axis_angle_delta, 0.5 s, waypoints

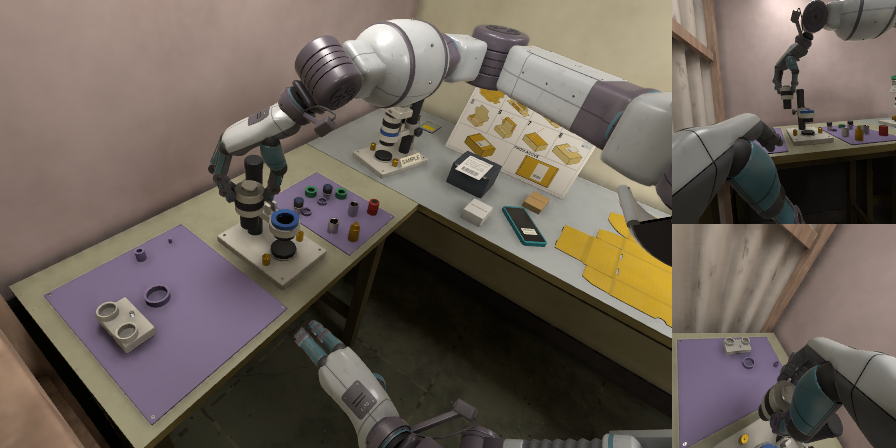R 721 -110 207, 2 1 -100, 91 42 2, 44, tips 21 26 153, 34 90 154, 9 90 154. L 458 18 30, 32 -60 -73, -89 9 -46, 119, tips 21 14 152, 30 -130 154, 6 -130 154. Base. Camera 402 366 636, 22 -72 -65, -91 -39 13

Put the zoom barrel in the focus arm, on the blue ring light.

right position: -4.3 -6.4 0.6; rotation: -0.13 0.99 0.09 0.5; gripper: 3.0; thumb: 0.2 2.2 -0.5; index: -0.1 -1.1 -0.2; middle: 0.0 -1.2 -0.4
left position: 0.0 0.0 0.1; rotation: 0.85 -0.38 0.37 0.1; thumb: 0.0 0.0 0.0; index: 0.0 0.0 0.0; middle: 0.0 0.0 0.0
base: 0.0 0.0 0.0
